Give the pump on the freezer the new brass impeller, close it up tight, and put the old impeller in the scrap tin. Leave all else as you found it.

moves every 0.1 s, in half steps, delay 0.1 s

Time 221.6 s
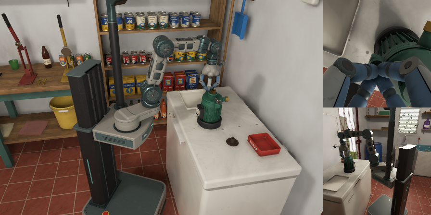C533 R572676585501600501476501403000t500490656i513500657m500509656r488500657e502606567

hold
hold
R500496503t500515491i474500483m500477484r526500483
R500492503t500501500i501500500m500499500r499500500
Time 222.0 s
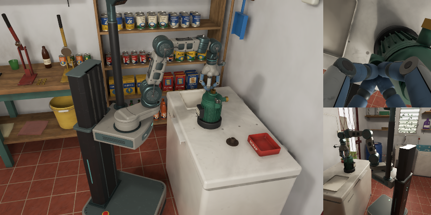C533 R572676585501600500475500403000t500490656i513500657m500510656r487500657e502606567

R500480503t500498500i502500500m500502500r498500500
R500466503t500496500i504500500m500504500r496500500
R500458500t500489500i508500499m500511499r493500499
R500462497t500478501i519500499m500522500r481500498
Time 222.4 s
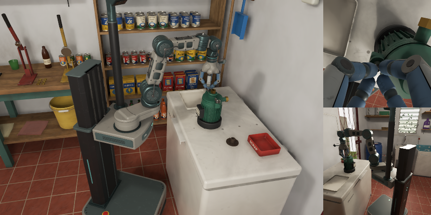C533 R572670586501600500473500404011t500485656i519500657m500515656r482500658e501605567

R504466490501504499500t500481501i517500500m500520501r483500500
R509466477501504496500i511500500
R515474455503506489500
R522484437503508480500t500498500
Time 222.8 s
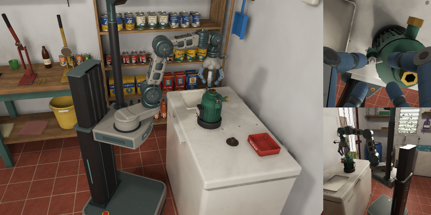C533 R574663581505600501470503405049t500466657i535500657m500534657r465500658e500605564

R526490424503510475500
R528492417502510470500
R529496413500510469500
R532500410497512472500
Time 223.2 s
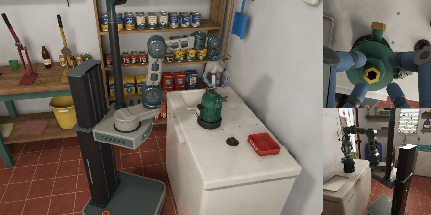C533 R580662563526597502464512407051t500465657i535500657m500535657r465500658e492603559

R534510408496512482500
R534520408496512490500
R535528413496512496500
R532536421496512499500
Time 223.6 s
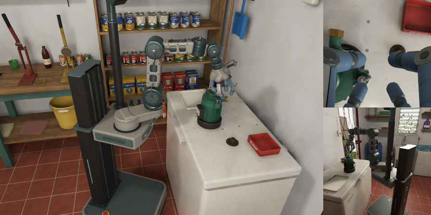C533 R588666544534594497457513410051t500465657i535500657m500535657r465500658e494603554

R525554434496512499500
R519572445499510499500
R516584456500510500500
R516594465500512500500
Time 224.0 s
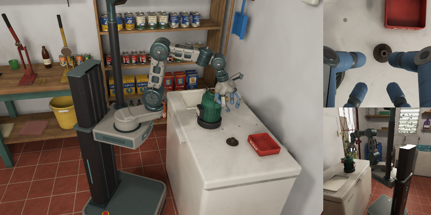C533 R593680531534594493450512414051t500465657i535500657m500535657r465500658e502604550

R513598470501512501500
R510596470503512503500
R510588470503512503500
R510576476503512503500
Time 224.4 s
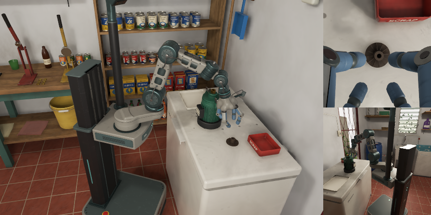C533 R596700525531595492442512419051t500465657i535500657m500535657r465500658e512607546

R506556483501508501500
R503536489501506499500
R501516496
R500506500500500500500
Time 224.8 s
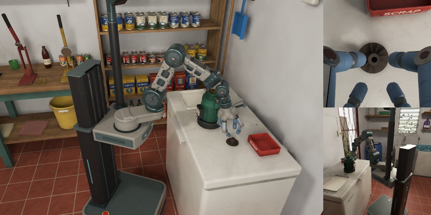C533 R597709522531595491439513422051t500465657i535500657m500535657r465500658e517609544

hold
hold
R506518500503500503500t500504500i495500500m500495500r505500500
R511536500504500504500
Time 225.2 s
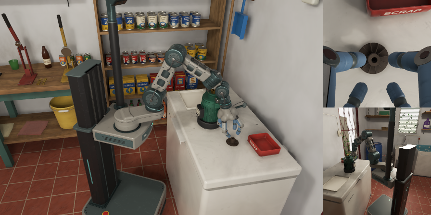C533 R597710522530595492439513422049t500466657i534500657m500534657r466500658e519610543

R516544499506500506500t500504500i495500500m500495500r505500500
R513540502507498504500t500504500i495500500m500495500r505500500
R510534502507498504500t500504500i495500500m500495500r505500500
R508528500506500503500t500504500i495500500m500495500r505500500
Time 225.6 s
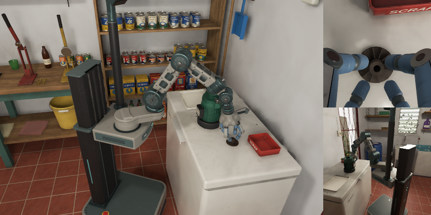C533 R600719522526597497439514422037t500471657i528500657m500527657r472500658e526614540

R507520501503500503500t500504500i495500500m500495500r505500500
R503512500t500504500i495500500m500495500r505500500
R501506499t500504500i495500500m500495500r505500500
Rt500504500i495500500m500495500r505500500
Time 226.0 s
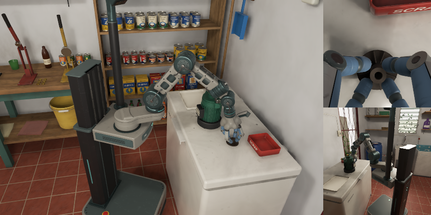C533 R601722522524597498439514422027t500476657i522500658m500522657r478500657e529616538

Rt500504500i495500500m500495500r505500500
Rt500504500i499500500m500499500r505500500
Rt500505500i500500499r500500499
Rt500504498i491500496m500492496r507500496
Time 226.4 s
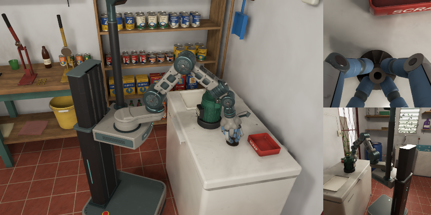C533 R601722522524597498439514422021t500480658i521500658m500520658r481500658e529616538

Rt500510494i479500489m500480490r518500490
Rt500516490i470500482m500470482r528500483
R500498500t500517490i470500481m500470481r529500482
R500490500499500499500i470500482m500471482r528500483
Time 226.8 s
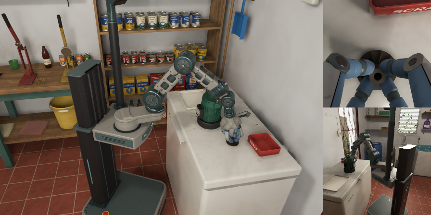C533 R601722522524597498439514422017t500482656i519500657m500518657r483500657e529616539

R501478499497500500500e490498515
R507464499494500500500t500515492e488496517
R517454497494500500500e493494510
R540454489496498499500
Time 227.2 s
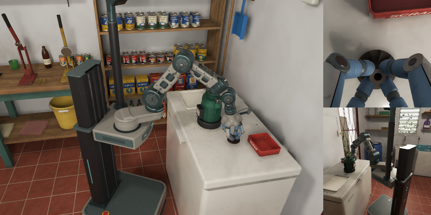C533 R603716522525597495439511422016t500482656i518500657m500518657r483500657e527615541

R560460484499498496500
R578474480500496494500
R591486476500496494500
R598494471500496494500
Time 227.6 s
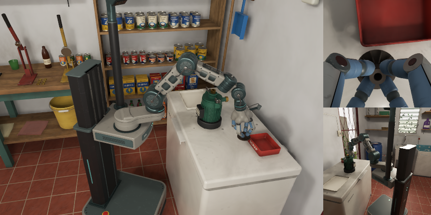C533 R618710518527596495441512420016t500482656i518500657m500518657r483500657e535620537

R598496474501496496500
R587496477501496499500
R572496480500496497500
R554496486500496497500
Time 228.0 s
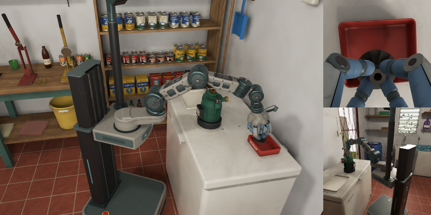C533 R637709513528596496443513419016t500482656i518500657m500518657r483500657e548635530

R534496492499498499500i471501482m500470481r528501483
R517496495i471501482r528501483
Ri471501482r528501483
Ri471501482r528501483
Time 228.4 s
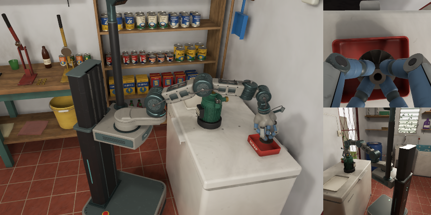C533 R641709512528596496444513418016t500482656i518500657m500518657r483500657e552641528

R500498500i471502482r528502483
R500502500i471502482r528502483
R503516500i471502482r528502483
R504532501i471502482r528502483
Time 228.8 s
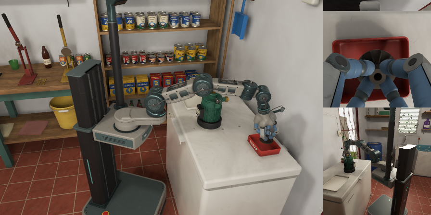C533 R642710512529596496444513418016t500482656i518500657m500518657r483500657e552642528

R506540503501500501500i471502482r528502483
R504538504i471502482r528502483
R504530501i471502482r528502482
R503526503i471502482r528502482
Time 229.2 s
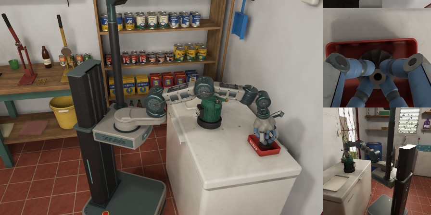C533 R643718513528596496444513418016t500482656i518500657m500518657r483500657e554646527

R504518501i471502482r528502482
R503512500i471502482r528502482
Ri471502482r528502482
Ri471502482r528502483
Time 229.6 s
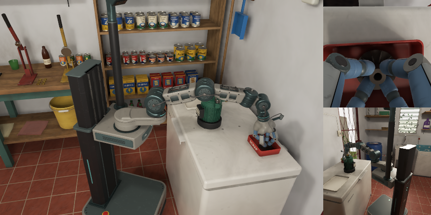C533 R643721513528596496444513418016t500482656i518500657m500518657r483500657e555648527

Ri471502482r528502483
Ri471502482r528502483
R500502500t500511494i477502487m500477486r521502488
Rt500504498i492501496m500492496r508501496
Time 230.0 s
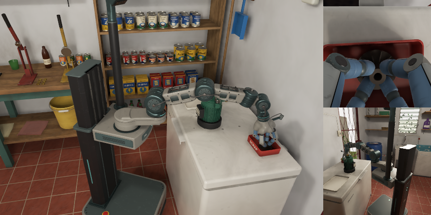C533 R643721513528596496444513418017t500482656i519500657m500518657r483500657e555648527

R500498500t500499500i501500500m500501500r499500500
R497494500t500497500i503500500m500503500r497500500
R497490500t500495500i504500500m500505500r495500500
R496482501500498500500t500486501i514500500m500515500r485500500
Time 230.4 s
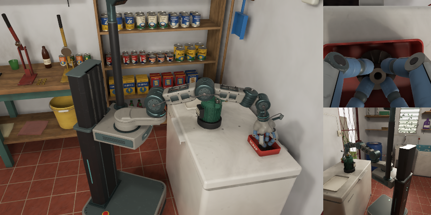C533 R643720513528596496444513418023t500478656i522500657m500521657r480500657e554647527

R493474501t500488501i512500500m500513500
R490464501m500509500r490500500
R487456501i503500500
R479458501497494500500
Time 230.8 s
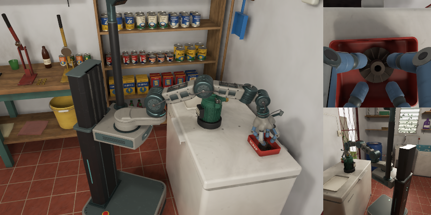C533 R641713513528596497445513418048t500467657i533500657m500533657r467500657e552641528

R467460504494486500500
R452450508492478500500
R439438509490472498500
R432432508487470498500
